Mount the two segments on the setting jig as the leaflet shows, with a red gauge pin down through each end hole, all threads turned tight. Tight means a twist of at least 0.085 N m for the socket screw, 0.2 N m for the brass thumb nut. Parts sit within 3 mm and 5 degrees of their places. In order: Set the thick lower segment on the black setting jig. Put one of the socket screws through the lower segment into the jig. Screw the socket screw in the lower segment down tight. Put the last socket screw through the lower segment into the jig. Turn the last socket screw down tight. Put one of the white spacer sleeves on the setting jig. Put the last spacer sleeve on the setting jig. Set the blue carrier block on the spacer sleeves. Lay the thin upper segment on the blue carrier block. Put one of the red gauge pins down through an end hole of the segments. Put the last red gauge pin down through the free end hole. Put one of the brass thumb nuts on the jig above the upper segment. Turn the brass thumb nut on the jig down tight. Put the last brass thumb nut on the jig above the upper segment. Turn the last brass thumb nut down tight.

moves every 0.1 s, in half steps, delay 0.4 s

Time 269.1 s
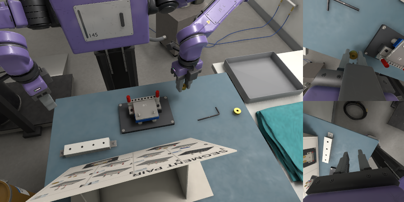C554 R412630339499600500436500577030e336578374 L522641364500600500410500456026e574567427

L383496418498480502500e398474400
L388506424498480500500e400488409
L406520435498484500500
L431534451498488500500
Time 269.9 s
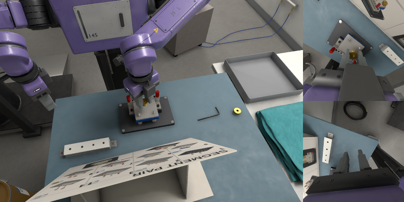C554 R412630339500600500436500577030e336578374 L485637338501600500423501436026e542554395

hold
hold
hold
hold
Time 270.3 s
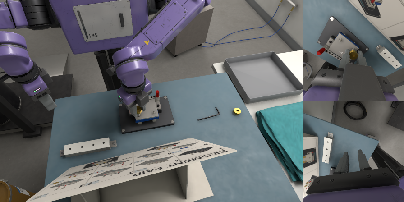C554 R412630339499600500436500577030e336578374 L484640337500600500424500435026e540556392

hold
L502502500
L502506498
L502510498
L502514498
L502514498
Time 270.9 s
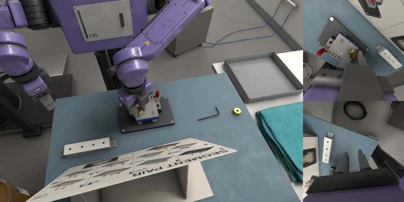C554 R412630339500600500436500577030e336578374 L484641337500600500424500435026e540556392

L500514500
L500512500
L500512500e505510495
L500510500
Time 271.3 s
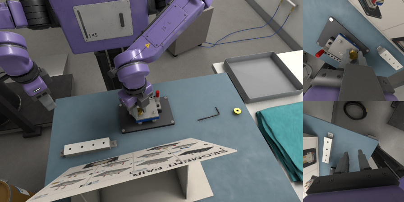C554 R412630339500600500436500577030e336578374 L484643337500600500424500435026e540557391

hold
L500502500
hold
hold
